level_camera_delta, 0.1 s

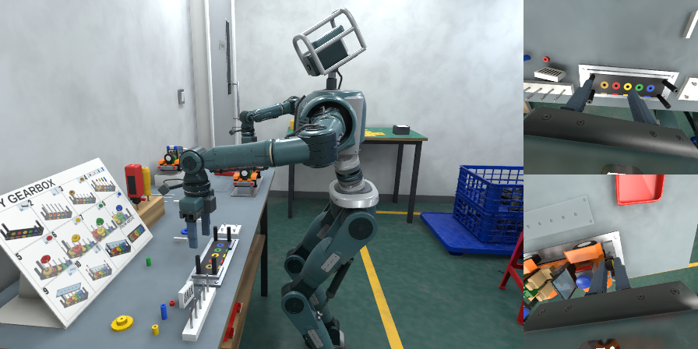R -71 392 1660, 0 100 1, 12 -1 99, 14. L -166 402 813, 0 100 0, 27 0 96, 65. Base. Camera 1298, 0 27 96, 100 1 0

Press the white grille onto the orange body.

R500500500500500500487 L492508445500501500500 B500500500
